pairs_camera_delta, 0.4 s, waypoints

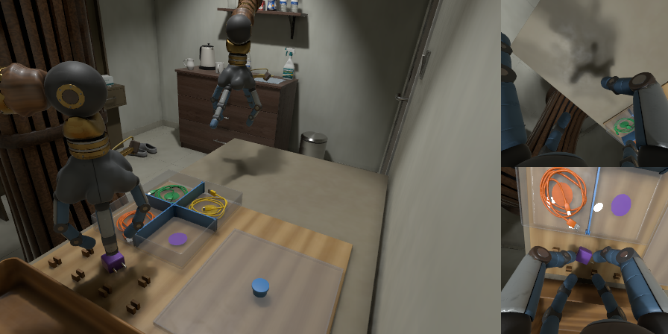R -276 133 571, -6 88 47, 48 44 -76, 50, tips 0 -35 179, 35 0 179, 0 35 179, -35 0 179. L -55 -169 1017, -7 89 44, 91 24 -34, 90, tips 0 55 179, 146 0 157, 0 -55 179, -143 0 160. Base. Camera 483, 7 -89 -45

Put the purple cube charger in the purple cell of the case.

R: position x=-4 y=+33 z=+13 rotation rx=+5.4 ry=-17.4 rz=-12.5 grip=-1 thumb thumb_x=+0 thumb_y=+0 thumb_z=+0 index index_x=+0 index_y=+0 index_z=+0 middle middle_x=+0 middle_y=+0 middle_z=+0 ring ring_x=+0 ring_y=+0 ring_z=+0 | L: position x=+0 y=+0 z=+0 rotation rx=+0.1 ry=+0.0 rz=+0.0 thumb thumb_x=+0 thumb_y=+0 thumb_z=+0 index index_x=+0 index_y=+0 index_z=+0 middle middle_x=+0 middle_y=+0 middle_z=+0 ring ring_x=-3 ring_y=+0 ring_z=-3 | base forward=+0 left=+0 turn_left=+0.0
